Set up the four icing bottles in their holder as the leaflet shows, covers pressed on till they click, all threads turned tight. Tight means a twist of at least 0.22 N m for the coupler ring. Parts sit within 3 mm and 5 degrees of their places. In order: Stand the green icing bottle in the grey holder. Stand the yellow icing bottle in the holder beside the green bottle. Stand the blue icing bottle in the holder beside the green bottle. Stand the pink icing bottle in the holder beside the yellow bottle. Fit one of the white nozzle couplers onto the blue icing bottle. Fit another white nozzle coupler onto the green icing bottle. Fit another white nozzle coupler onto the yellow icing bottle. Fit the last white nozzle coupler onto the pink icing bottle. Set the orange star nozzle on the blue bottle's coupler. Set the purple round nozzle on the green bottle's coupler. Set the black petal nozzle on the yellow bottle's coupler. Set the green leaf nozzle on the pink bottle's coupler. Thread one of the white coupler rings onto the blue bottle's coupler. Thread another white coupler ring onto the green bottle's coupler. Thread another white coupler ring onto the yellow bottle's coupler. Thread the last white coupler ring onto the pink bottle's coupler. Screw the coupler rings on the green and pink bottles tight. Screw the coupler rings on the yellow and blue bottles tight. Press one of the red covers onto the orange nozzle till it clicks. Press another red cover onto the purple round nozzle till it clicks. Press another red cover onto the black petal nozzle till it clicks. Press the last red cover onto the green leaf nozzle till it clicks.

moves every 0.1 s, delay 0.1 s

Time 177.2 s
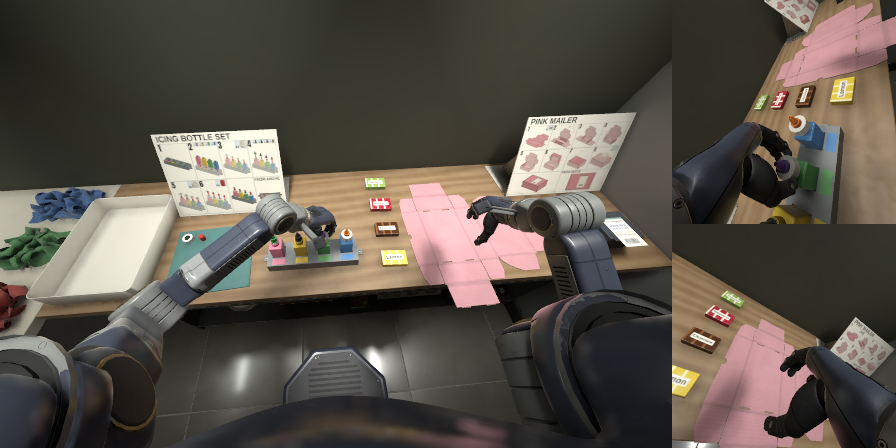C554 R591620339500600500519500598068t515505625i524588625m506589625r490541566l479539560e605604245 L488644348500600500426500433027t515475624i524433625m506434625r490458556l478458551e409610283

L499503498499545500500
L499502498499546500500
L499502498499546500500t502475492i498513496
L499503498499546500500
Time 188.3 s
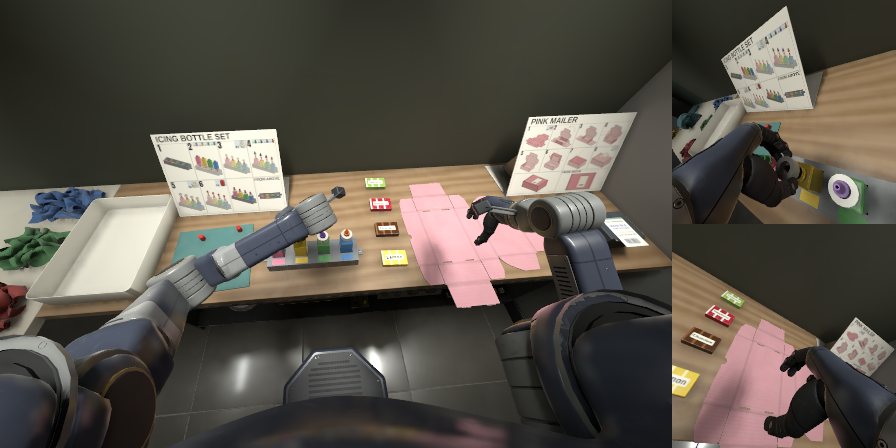C554 R591620339500600500519500598068t515505625i524588625m506589625r490541566l479539560e605604245 L470637346500600501574501433027t515475624i524434625m506433625r490457556l478458551e422606295

hold
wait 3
L498499499
hold
L498500499
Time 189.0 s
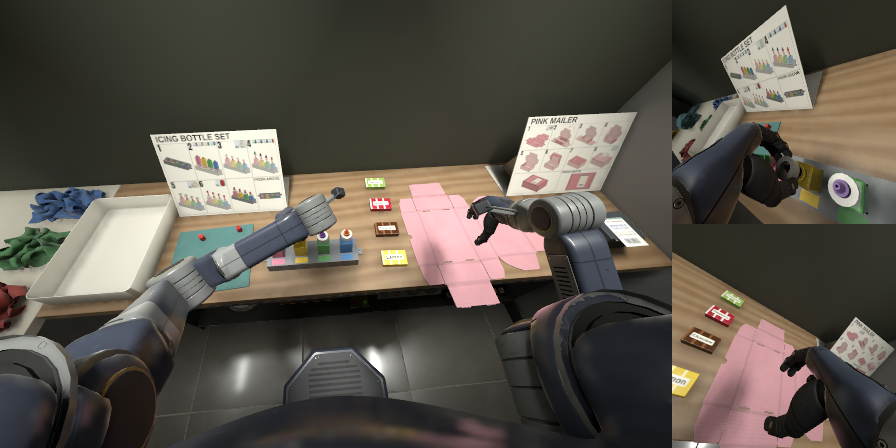C554 R591620339500600500519500598068t515505625i524588625m506589625r490541566l479539560e605604245 L469637346500600501574501433027t515475624i524434625m506433625r490457556l478458551e421606295

hold
hold
L500502499
L500510499
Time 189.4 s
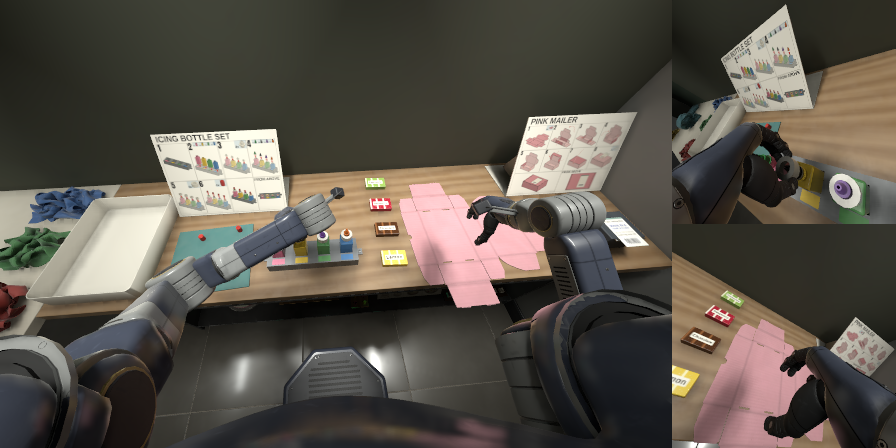C554 R591620339500600500519500598068t515505625i524588625m506589625r490541566l479539560e605604245 L469638346500600501574501433027t515475624i524434625m506433625r490457556l478458551e421607295

L500514500500506500500
L499509500500521500500
L499504499500533499500
L499503498500537499500
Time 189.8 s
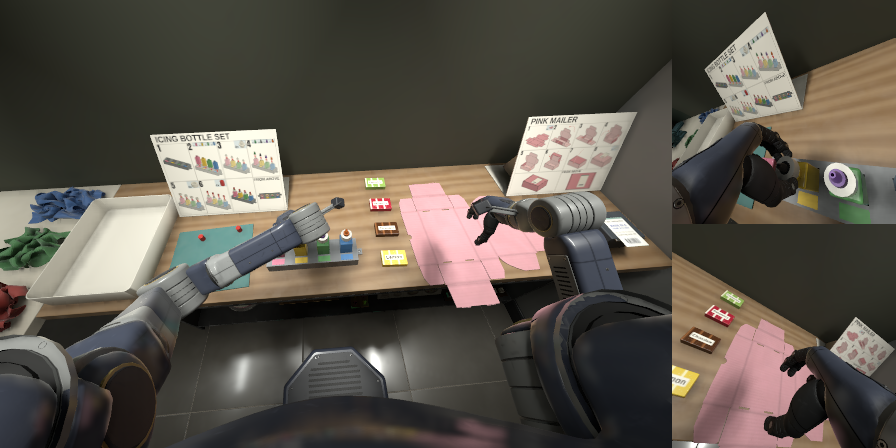C554 R591620339500600500519500598068t515505625i524588625m506589625r490541566l479539560e605604245 L469642347500600500552500415027t515475624i524434625m506433625r490457556l478458551e414608289

L499502497500538500500
L500502498500538500500
L500502498500539500500t501477493i498511496
L499501499500542500500
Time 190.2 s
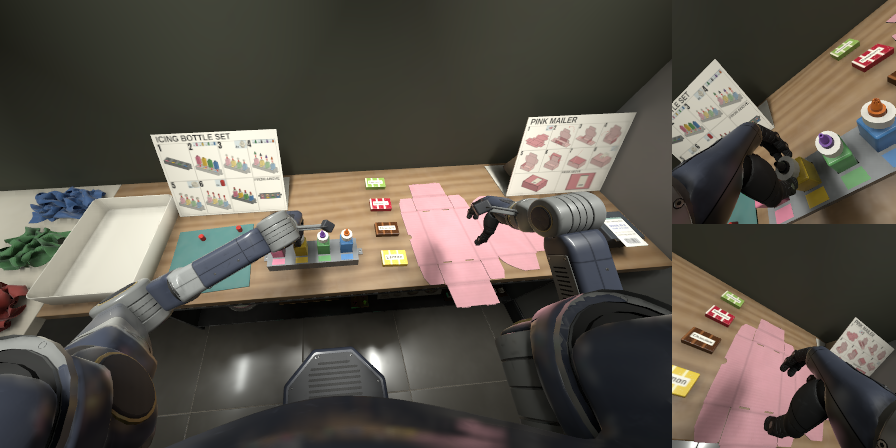C554 R591620339500600500519500598068t515505625i524588625m506589625r490541566l479539560e605604245 L470644346500600500496500400027t515475624i524434625m506433625r490457556l478458551e401604281

L499501498500544499500
L499502498500545499500t501475492i499513497m500512496
L499503498499546499500t501474491i499513496m500513495
L498503498499545500500i498514496
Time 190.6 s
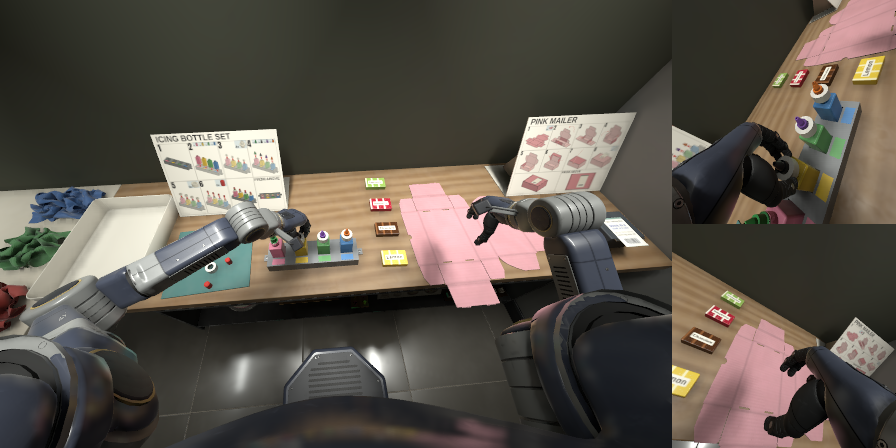C554 R591620339500600500519500598068t515505625i524588625m506589625r490541566l479539560e605604246 L470644346500600500433500426026t515474624i524434625m505433625r490457556l478458551e389590282

L498503499500543500500t502475492i498513496
L499502499500533499500
L499502499499521499500
L499503499499516500500
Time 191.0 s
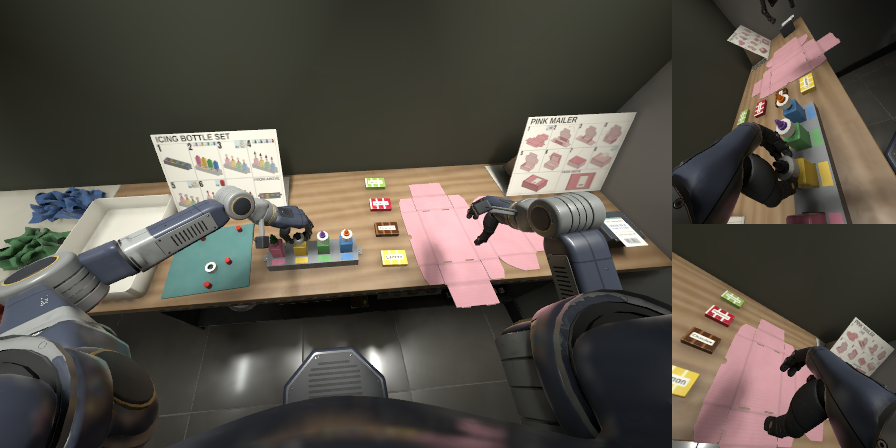C554 R591620339500600500519500598068t515505625i524588625m506589625r490541566l479539560e605604245 L470644346500600500406501466026t515475624i524434625m505433625r490457556l478458551e388584286

L499503499499516500500t501477493i498512497m500512496
L499502499499516500500
L499503499499517501500
L499503498500526501500
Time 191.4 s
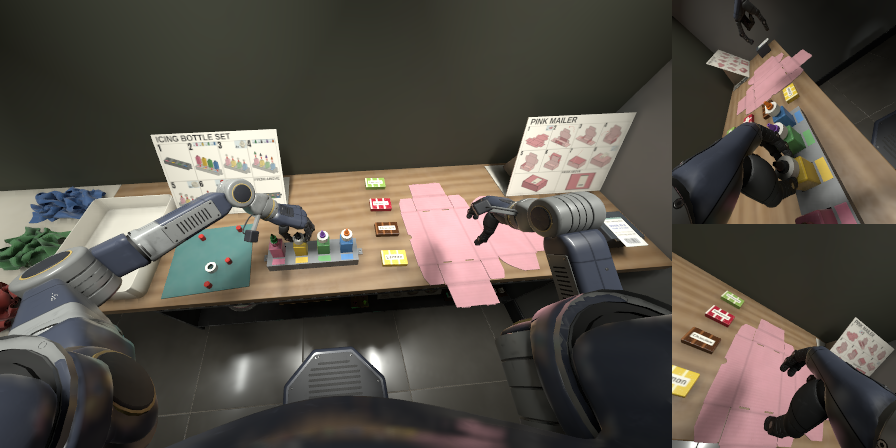C554 R591620339500600500519500598068t515505625i524588625m506589625r490541566l479539560e605604246 L470644346500600500401500490026t515475624i524434625m506433625r490457556l478458551e392585290

L498503498500538501500t500478493i498511496m501511496
L498503499499544501500
L499502499499546501500t501479494
L499502499499546500500t502477493i498512497
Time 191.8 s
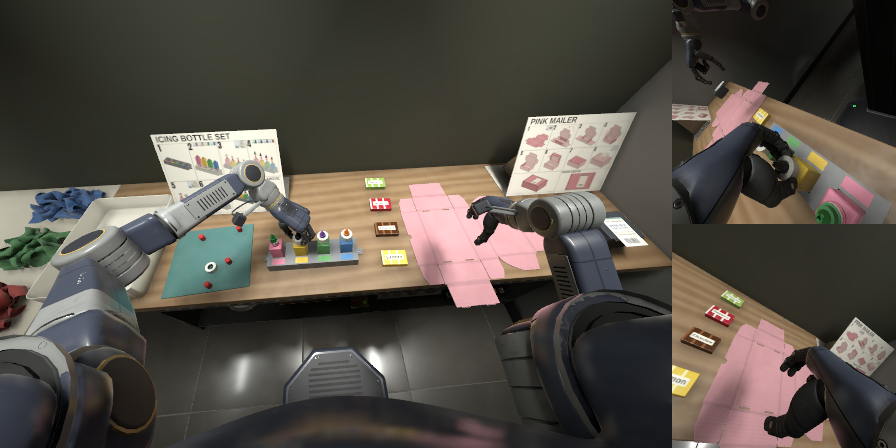C554 R591620339500600500519500598068t515505625i524588625m506589625r490541566l479539560e605604245 L469644346500600500413500550026t515475624i524434625m507433625r490457556l478458551e403583302

L498502498499546500500t502475492i498513496m499513495
L498502498499536501500t502474491
L499502498499517501500t502474492
L499502498500505501500
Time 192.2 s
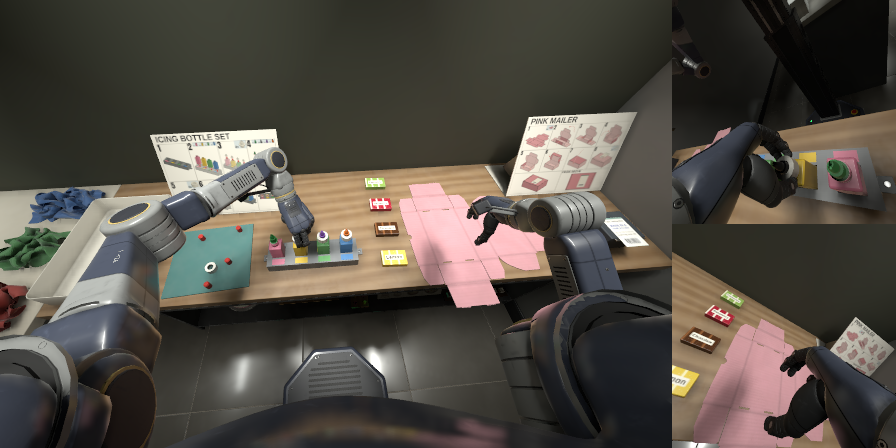C554 R591620339500600500519500598068t515505625i524588625m506589625r490541566l479539560e605604245 L469644346500600500447501585026t515475624i524434625m506433625r490457556l478458551e415580310

hold
hold
L499500499500500500500
hold
L499500499
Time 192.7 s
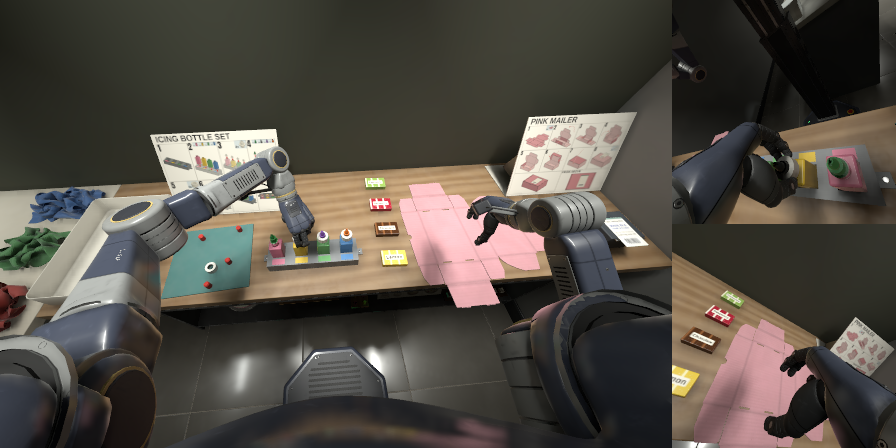C554 R591620339500600500519500598068t515505625i524588625m506589625r490541566l479539560e605604245 L469644346501600500448500586026t515475624i524434625m506433625r490457556l478458551e415580310

hold
L499500499500500500500
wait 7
L499501499500499500500t502479494i498511497m500511496
L499502498499498501500t501492498i499504499m500504499
L499502498499496501500t500501500i500499500m500499500
L499502498500492500500t500502500i500498500m500498500
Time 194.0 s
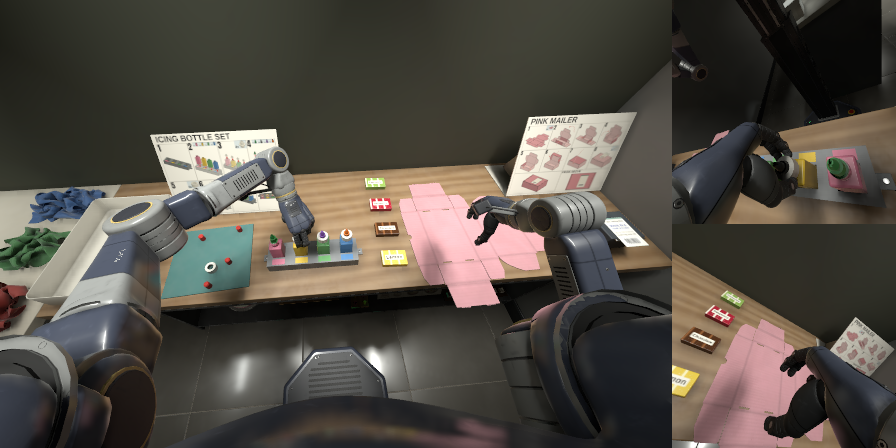C554 R591620339500600500519500598068t515505625i524588625m506589625r490541566l479539560e605604245 L469644346500600500446500584028t515476624i524434625m506433625r490457556l478458551e415581310

L499502499500475500500t500502500i500497500m500497500
L498500499500456500500t501503500i500496500m500496500e465514473
L498499498501448500500t501510500i500488500m500488500r500501502l500501501
L499497498501450499500r500502506l501502505e465514463
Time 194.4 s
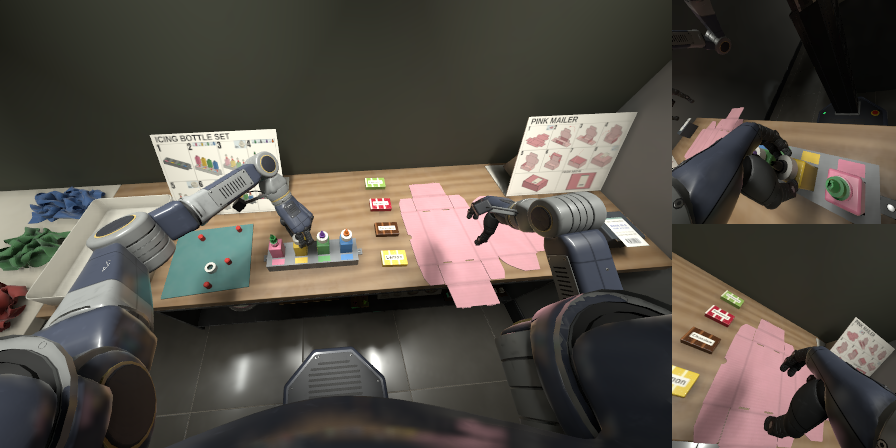C555 R591620339500600500519500598068t515505625i524588625m506589625r490541566l479539560e605604245 L469645346499600500414499550036t515479624i524429625m506428625r490457556l478458551e402586299

L500489498500469499500r500502504l500501504
L500480498500489499500t500502500m500498500r500503504l500501503
L497470499500496500500i499499500r500502504l500500502
L491466498500494500500e487485496
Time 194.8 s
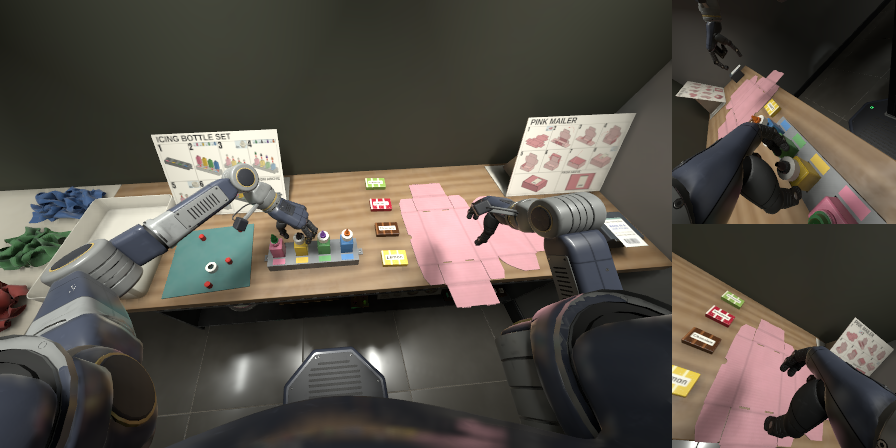C554 R591620339500600500519500598068t515505625i524588625m506589625r490541566l479539560e605604245 L469639346500600500401500514053t515487624i524420625m506419625r490460561l478460555e395585293

L477474495500489500500l501500502e480489484
L463487492500485500500r500500502e476497471
L457496491500483499500r500499501l500500502e477502465
L457501491500482499500r500499501e480504463
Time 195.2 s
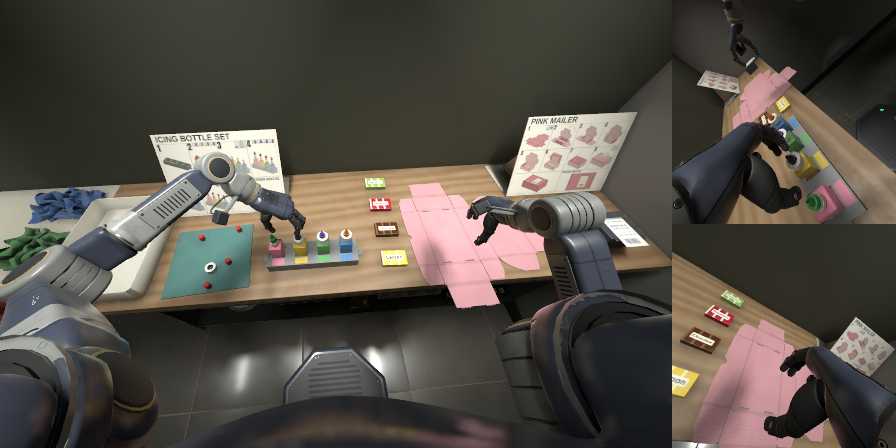C554 R591620339500600500519500598068t515505625i524588625m506589625r490541566l479539560e605604245 L459630344500600500400500498053t515487624i523419625m506419625r490461565l479460557e387583286

L459504493500482500500r500499501e484505463
L459507493499483500500l501500501e488505464
L460509492499483500500e491506465
L460510492500482501500e493506465
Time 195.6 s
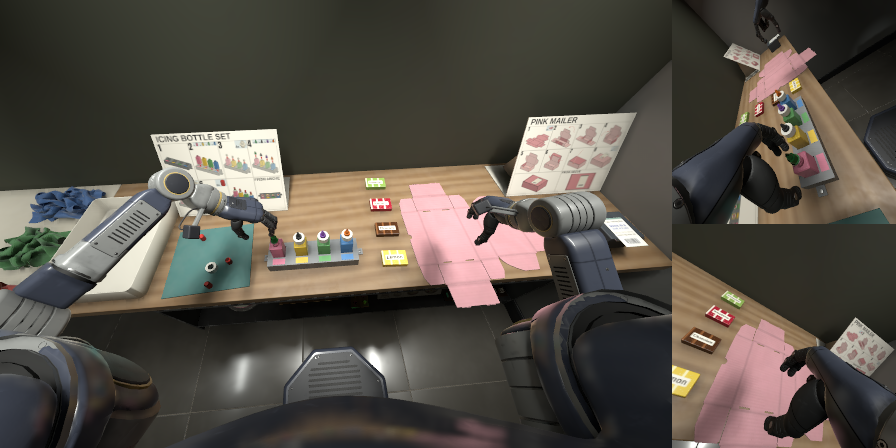C554 R591620339500600500519500598068t515505625i524588625m506589625r490541566l479539560e605604245 L439632341501600499405501468053t515487624i523419625m506419625r490460566l479460559e379586265

L460511492500483501500l500501500e495506466
L460513492500483500500e498506469
L461516493500482500500e500507470
L462517493500482500500e503508473
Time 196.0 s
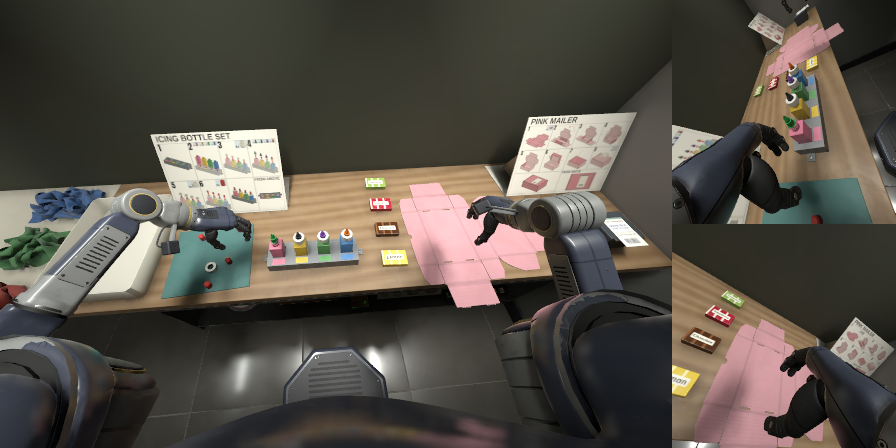C554 R591620339500600500519500598068t515505625i524588625m506589625r490541566l479539560e606604246 L421637338501600500418501443053t515487624i523419625m506419625r490460566l479461559e378588250

L463519493500483500500e505509475
L464522493500483501500e506509478
L468525493500482501500e507511481
L471528494500482500500e509512483
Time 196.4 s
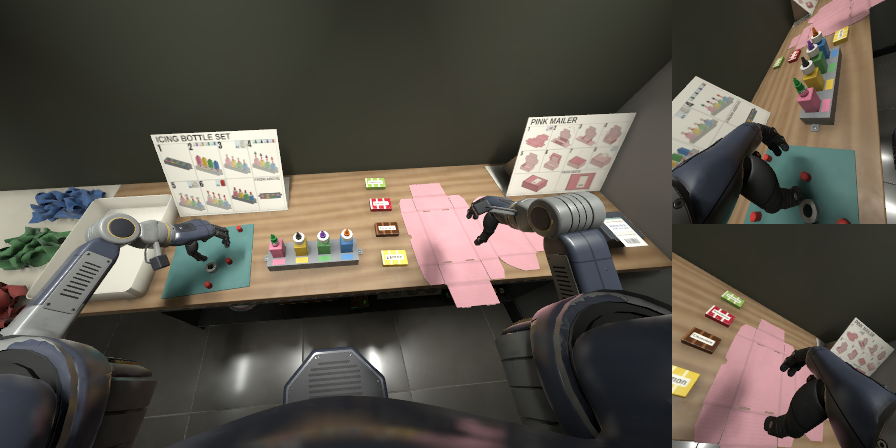C554 R591620339500600500519500598068t515505625i524588625m506589625r490541566l479539560e606604246 L405647335501600500436500423053t515487624i523419625m506419625r490460566l479461559e381593240

L476530495500483500500e510513487
L482531496500483501500e511514490
L490526497500485501500e510512492
L496518498500489500500
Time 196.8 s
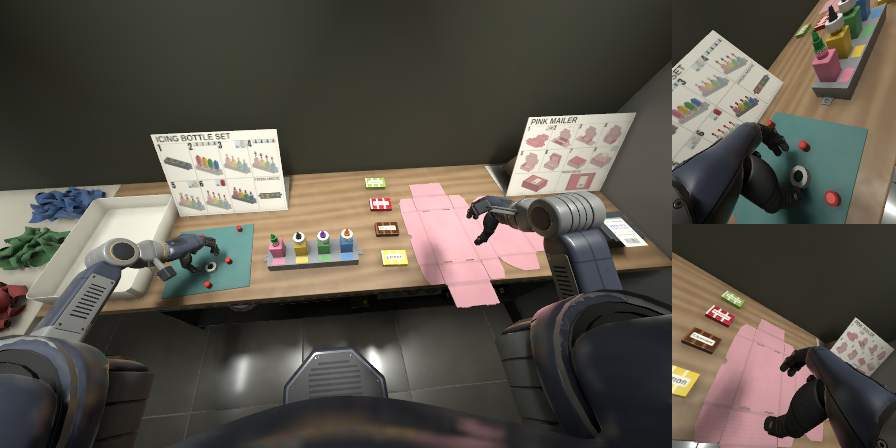C554 R591620339500600500519500598068t515505625i524588625m506589625r490541566l479539560e606604246 L395660334501600499458500409053t515487624i523419625m506419625r490460566l479461559e385599235

L499511499500494500500
L500506499
hold
hold
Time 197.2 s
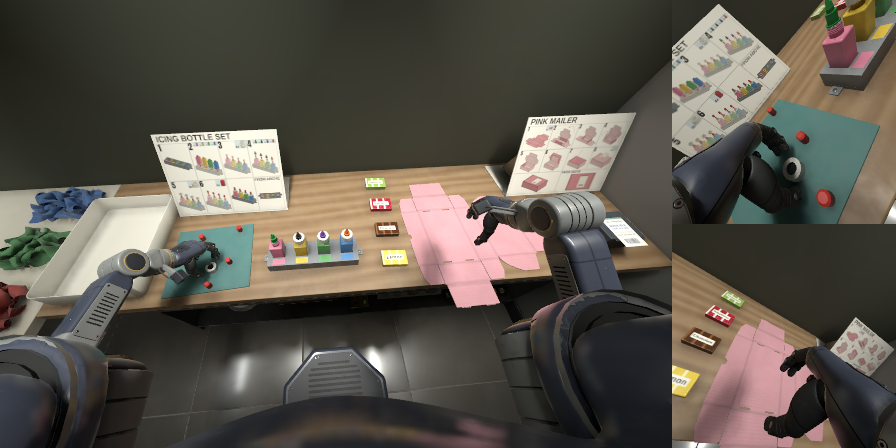C554 R591620339500600500519500598068t515505625i524588625m506589625r490541566l479539560e606604246 L394665334501600499466500406053t515487624i523419625m506419625r490460566l479461559e387601234

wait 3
L501499500
hold
L501499499
hold
